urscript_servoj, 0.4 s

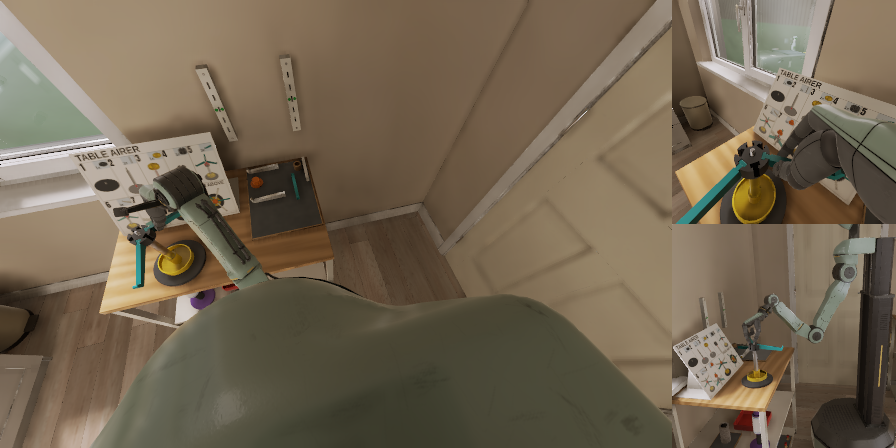R joints -12 24 115 19 -94 23, 635 235 208, -2 47 -88, 99 13 4, 0, tips 20 44 148, 22 68 150, 8 54 76, -14 51 67. Torso joints 548. Base. Camera 89 -33 772, 45 -25 -86, -49 -87 0
servoj([-0.2117, 0.4112, 2.0117, 0.3273, -1.6457, 0.4002])
rq_move(255)
set_thumb([0.020, 0.044, 0.148])
set_index([0.022, 0.068, 0.150])
set_middle([0.008, 0.054, 0.076])
set_ring([-0.014, 0.051, 0.067])
set_torso([0.548])
set_base([0.000, 0.000, 0.0000])

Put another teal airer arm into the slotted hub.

servoj([-0.3946, 0.3235, 2.1656, -0.1171, -1.6721, 0.7854])
set_thumb([0.026, 0.081, 0.130])
set_index([0.030, 0.031, 0.130])
set_base([0.000, 0.000, -0.0001])
